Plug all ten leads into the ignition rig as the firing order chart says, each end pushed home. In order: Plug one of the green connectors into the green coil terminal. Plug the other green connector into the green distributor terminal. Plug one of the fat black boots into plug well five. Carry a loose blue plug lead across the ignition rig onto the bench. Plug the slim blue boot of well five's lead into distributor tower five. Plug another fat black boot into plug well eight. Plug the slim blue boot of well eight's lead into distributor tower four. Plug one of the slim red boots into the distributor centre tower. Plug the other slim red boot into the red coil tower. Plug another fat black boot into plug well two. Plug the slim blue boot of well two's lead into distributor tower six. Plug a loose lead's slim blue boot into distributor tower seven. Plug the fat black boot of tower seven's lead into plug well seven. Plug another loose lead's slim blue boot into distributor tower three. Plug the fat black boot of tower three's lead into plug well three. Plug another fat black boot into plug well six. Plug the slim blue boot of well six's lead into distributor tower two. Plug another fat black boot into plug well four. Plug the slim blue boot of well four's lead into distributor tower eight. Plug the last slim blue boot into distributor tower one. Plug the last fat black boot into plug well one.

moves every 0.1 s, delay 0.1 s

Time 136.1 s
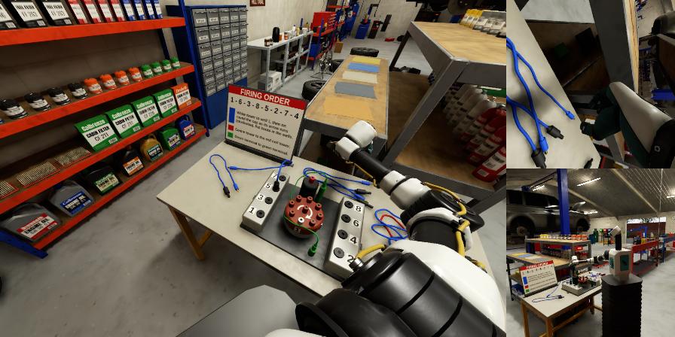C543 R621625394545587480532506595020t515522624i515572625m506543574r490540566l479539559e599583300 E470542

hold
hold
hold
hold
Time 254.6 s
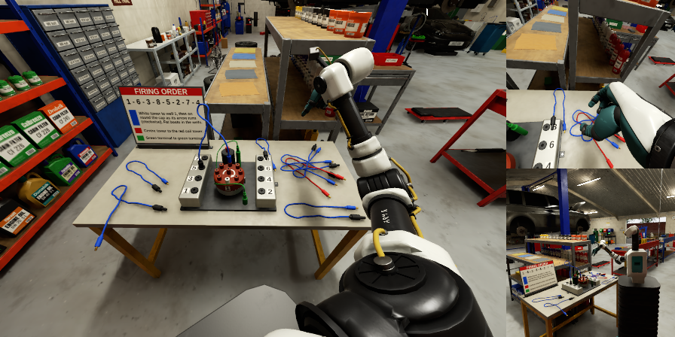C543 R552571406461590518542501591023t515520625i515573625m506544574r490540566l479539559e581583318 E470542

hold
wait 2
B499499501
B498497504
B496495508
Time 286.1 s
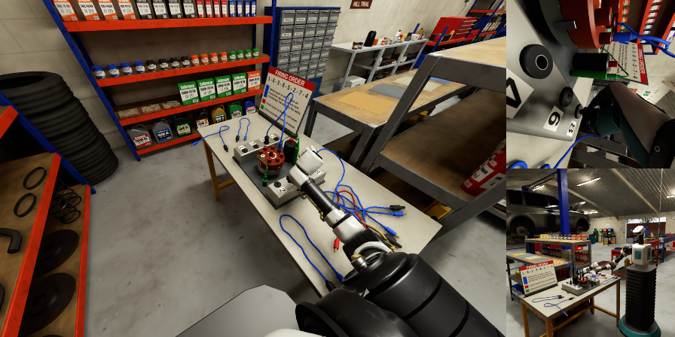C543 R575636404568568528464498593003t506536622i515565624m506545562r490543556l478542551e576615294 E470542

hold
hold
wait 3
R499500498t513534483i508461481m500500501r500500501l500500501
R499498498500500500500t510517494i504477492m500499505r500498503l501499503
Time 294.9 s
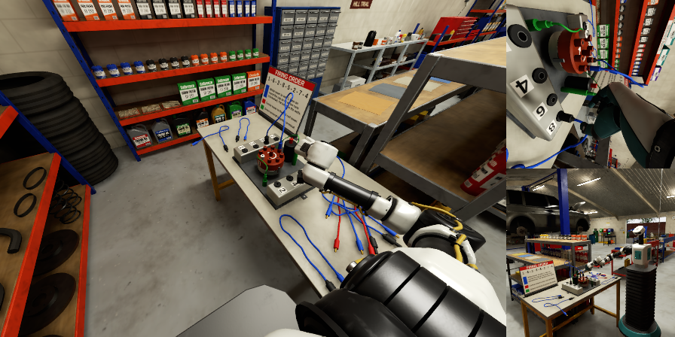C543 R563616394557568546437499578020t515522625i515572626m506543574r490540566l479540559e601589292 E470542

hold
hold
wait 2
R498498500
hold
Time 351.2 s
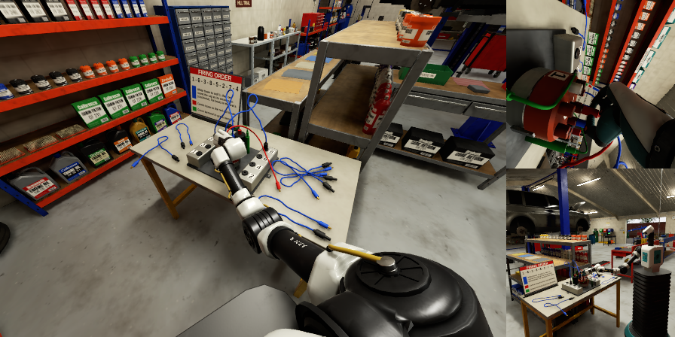C543 R474622431526546585405495531002t516534606i518558608m506546562r490543556l478542551e509610309 E470542

R498497499
R499498498499500499500
hold
hold
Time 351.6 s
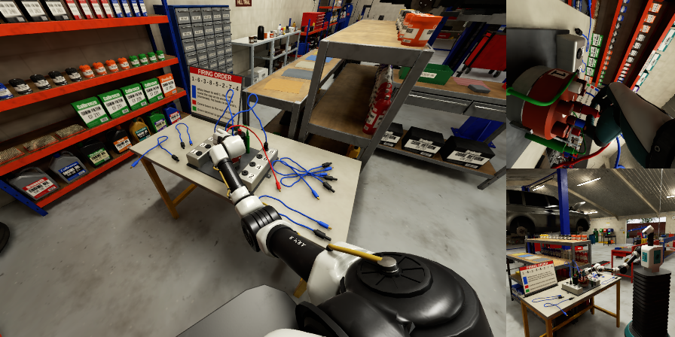C543 R474622430527546584405499531003t517534606i519558608m506546562r490543556l478542551e508609309 E470542

R499496498
R500494499501500500500t502517490i504481488
R500495499t500506497i501492497
R500497499t500499500i500501500
Rt500496501i500503500
Rt500495501i500504499
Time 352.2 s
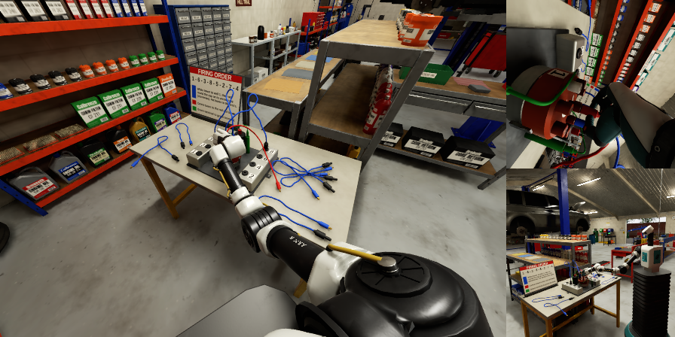C543 R474621430527546585405498531005t517533607i518560609m506546562r490543556l478542551e509609309 E470542

Rt499490499i499510498m500499505r500498504l501499504
R499498498t499491499i499508499m500499506r500499504l501499503
R498494492t499497499m500498508r500498507l501498506
R496488485t500501500i500501500m500499507l500500503
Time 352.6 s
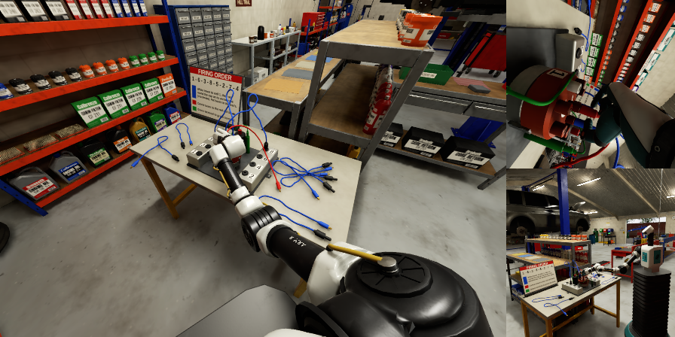C543 R474621430527546585405498531019t517523606i517569608m506544567r490542559l478541554e508609309 E470542

R494482477i500499500r500500504l500500503
R492477472m500500503r500500502l500500502
R491474471t500501500r500500502
R492474473m500500501
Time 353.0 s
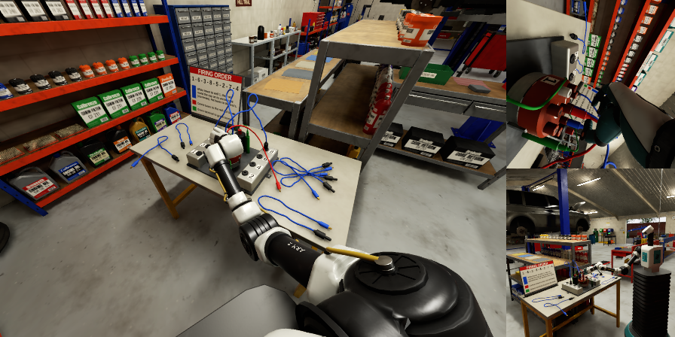C543 R471614421527546585405498531016t517524606i517568608m506543573r490541564l478540558e505613302 E470542

R494478478r500500502l500500501
R495484484
R497491492
R499496496l501499501
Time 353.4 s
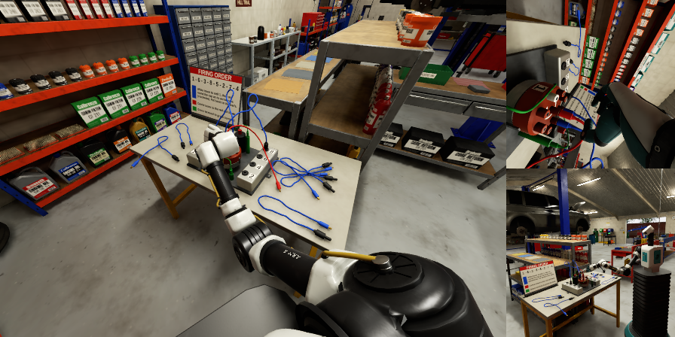C543 R469606414527546585405498531015t517525606i517568608m506543574r490541566l478540559e502614299 E470542

hold
hold
hold
R504492495497498500500t500498500i500502500
R510486490494496501500
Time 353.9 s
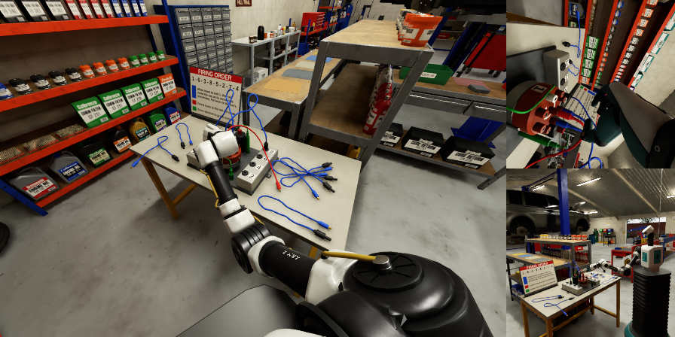C543 R469606413527546585405498531015t517525606i517568608m506543574r490541566l479539560e503614299 E470542

R518485483491493501500
R523490476489491502500
R526491473487489502500
R527491473486489501500
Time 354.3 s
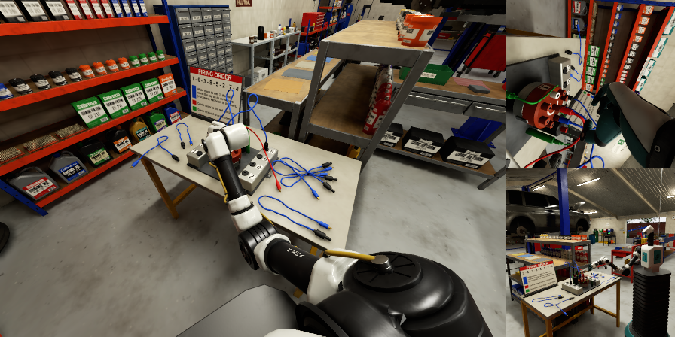C543 R476602406517557580402499521018t517524606i517570608m506543574r490541566l479539560e512616302 E470542

R526490473486489501500
R526491472486489501500
R526491471485489500500
R526491471485489500500
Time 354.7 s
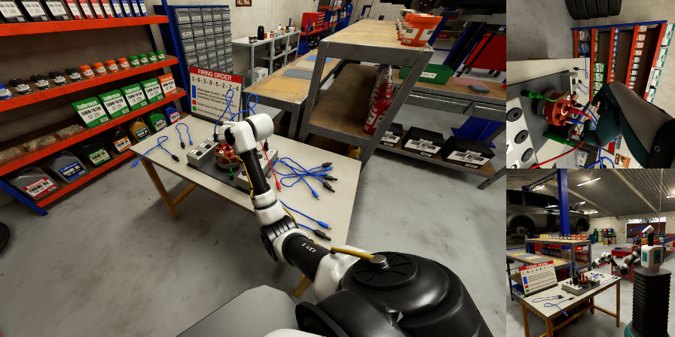C543 R486599395504571570400500506018t517524606i517570608m506543574r490541566l479539560e529616308 E470542

R525491471485490500500
R524491472486490500500
R519492477488492500500
R513494483491494500500
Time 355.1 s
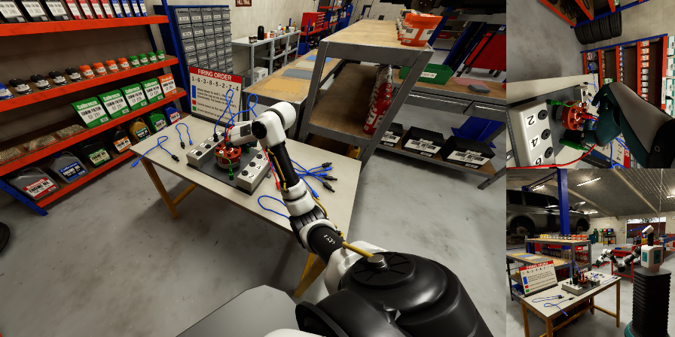C543 R495597383496583555400501491018t517524606i517570608m506543574r490541566l479539560e549611313 E470542

R506496490
hold
hold
hold
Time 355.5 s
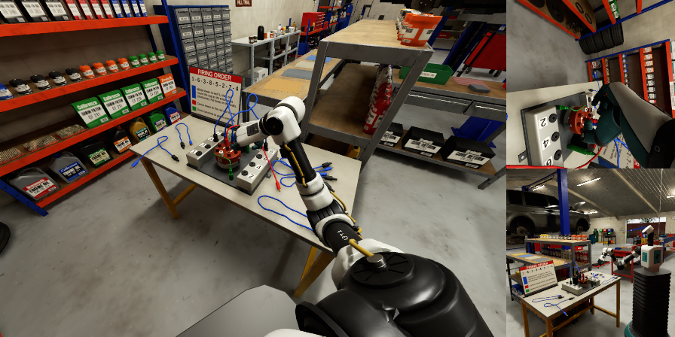C543 R498596379493586550401500487018t517524606i517570608m506543574r490541566l479539560e554609314 E470542

hold
B501500499
B506501496
B513501491
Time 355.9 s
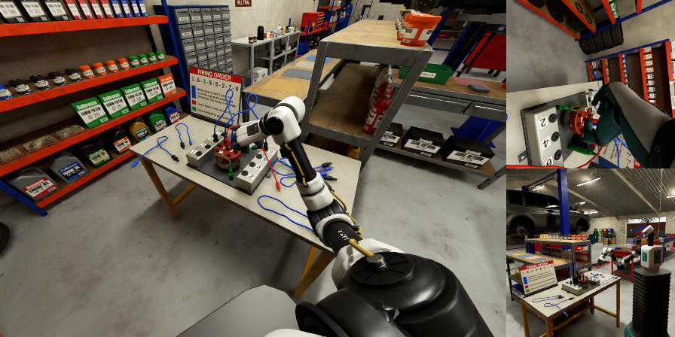C543 R498596380493586550401499488018t517524606i517570608m506543574r490541566l479539560e554609315 E470542

B521502486
R497500502499500500500 B527503482
B533504478
B538504475
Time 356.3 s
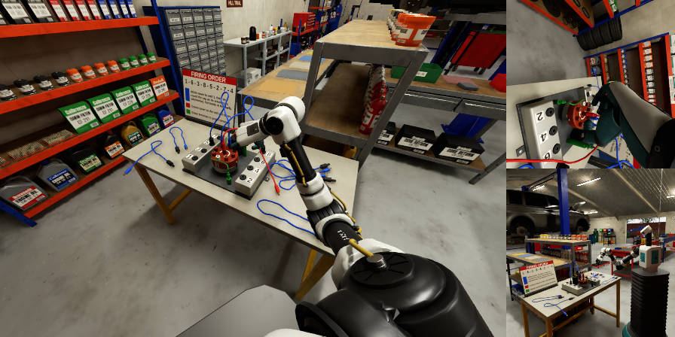C543 R498596380493587550401499488018t517524606i517570608m506543574r490541566l479539560e554609315 E470542

B542504472
B545504469
B547504468
B549504467
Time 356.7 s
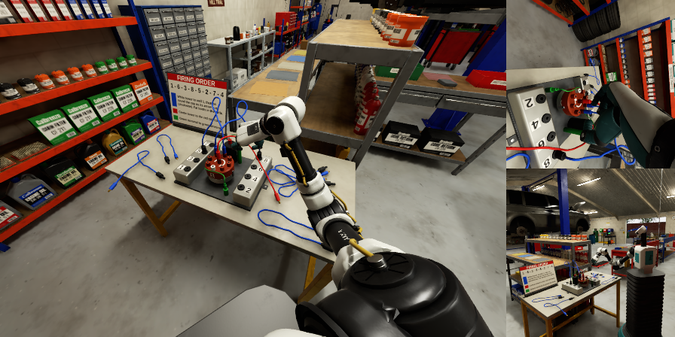C543 R498596380493586550401499488018t517524606i517570608m506543574r490541566l479539560e554608315 E470542

B549504467
B548504467
B545504469
B542504471
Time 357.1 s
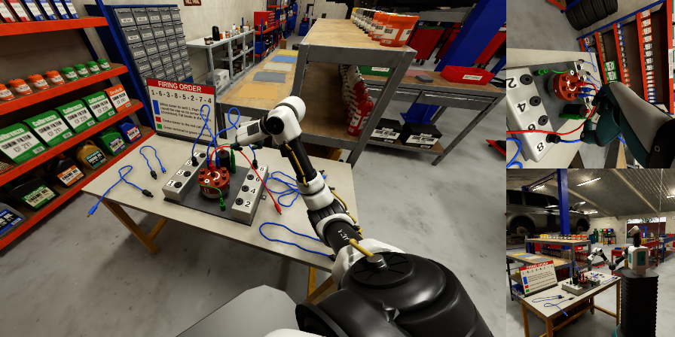C543 R498596379493587549401499488018t517524606i517570608m506543574r490541566l479539560e555608314 E470542

B539504474
B533504478
B528503481
B521502485
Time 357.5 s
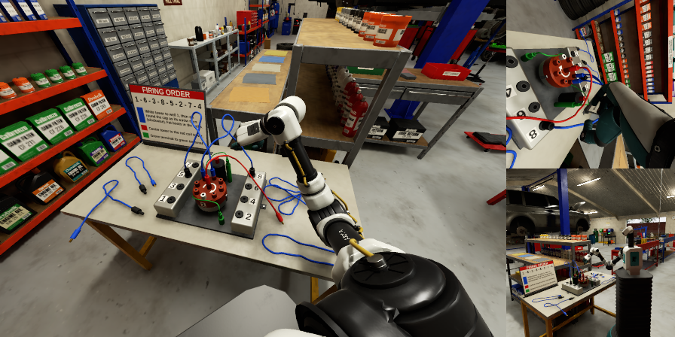C543 R498596379493587549401499488018t517524606i517570608m506543574r490541566l479539560e556608313 E470542

B515501490
B507501495
hold
hold
